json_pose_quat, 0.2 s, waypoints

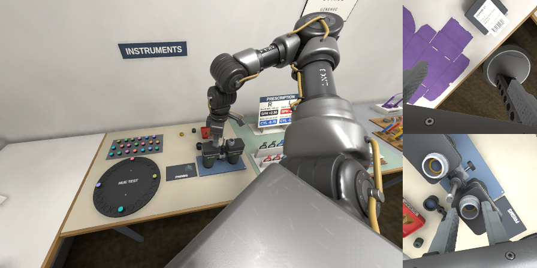R 383 -351 1043, 0 1 -100, -61 79 1, 33. L 371 529 1269, 0 0 -100, 0 -100 0, 110. Base. Head -39 44. Camera 114 -52 1465, 56 -45 -70, -63 -78 0
{"right": {"position": [0.383, -0.351, 1.043], "rotation": [0.001, -0.324, 0.946, 0.003], "gripper": 0.033}, "left": {"position": [0.371, 0.529, 1.269], "rotation": [0.000, 1.000, 0.000, 0.000], "gripper": 0.110}, "base": [0.000, 0.000, 0.000], "head": [-0.679, 0.769]}

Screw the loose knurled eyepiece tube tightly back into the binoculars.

{"right": {"position": [0.382, -0.352, 1.038], "rotation": [0.002, -0.572, 0.820, 0.000]}, "left": {"position": [0.372, 0.529, 1.269]}}
